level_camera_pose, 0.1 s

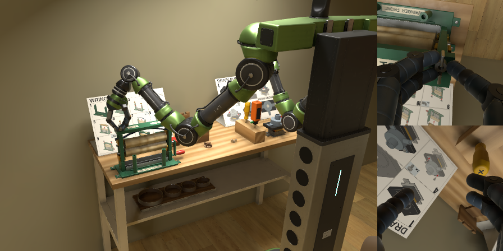R 372 557 1852, -19 93 32, -20 29 -94, 60, tips 0 -39 145, 12 38 146, -12 38 147. L -292 605 1367, 4 100 3, -87 5 -48, 8, tips 0 16 146, 12 -9 147, -12 -9 147. Base. Camera 840, 0 40 92, 100 -1 0
R593639713481593532480529406060t500500500i500500500m500500500 L427651592504600503413505452008t500500500i500500500m500500500 B500500500

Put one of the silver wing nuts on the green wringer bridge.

R593639713481593532480529406061t500499500 L427651592504600503413505452017t500506500i500492500m500492500
